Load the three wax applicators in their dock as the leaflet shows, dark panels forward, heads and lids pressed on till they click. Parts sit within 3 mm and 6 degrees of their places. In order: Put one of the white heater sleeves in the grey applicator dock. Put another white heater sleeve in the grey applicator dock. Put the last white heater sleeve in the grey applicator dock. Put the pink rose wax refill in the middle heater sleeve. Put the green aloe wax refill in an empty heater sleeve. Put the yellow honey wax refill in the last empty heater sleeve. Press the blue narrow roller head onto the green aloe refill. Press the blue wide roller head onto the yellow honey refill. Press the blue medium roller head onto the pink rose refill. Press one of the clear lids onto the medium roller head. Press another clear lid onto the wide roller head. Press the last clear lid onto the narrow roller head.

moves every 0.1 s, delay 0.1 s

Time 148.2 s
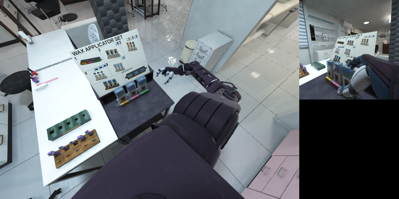C561 R518628357434561455428466560061t513503604i520576605m505576605r492534556l482532550e576593302 E456561

hold
hold
hold
hold
hold
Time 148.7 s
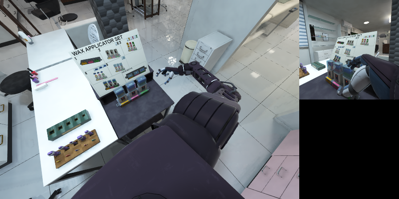C561 R518628357434561455428466560061t513503604i520576605m505576605r492534556l482532550e576593302 E456561

hold
hold
hold
hold
hold
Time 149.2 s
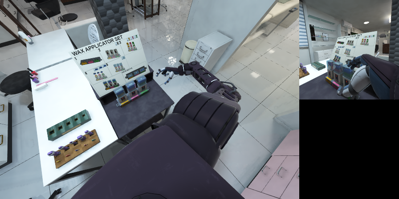C561 R518628357434561455428466560061t513503604i520576605m505576605r492534556l482532550e576593302 E456561

done
